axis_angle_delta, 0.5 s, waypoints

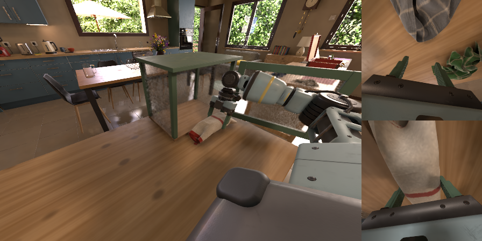R 433 -536 859, 3 27 -96, -99 11 0, 83. L 518 371 938, 12 -15 -98, 77 64 -1, 66. Base. Head -45 35. Camera 210 -62 1215, 58 -58 -57, -71 -71 0

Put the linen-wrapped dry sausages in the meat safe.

right position: 1.8 -0.3 -0.5; rotation: -0.04 -0.90 -0.44 0.1; gripper: 7.6
left position: 0.0 0.0 0.0
base: 0.0 0.0 0.0
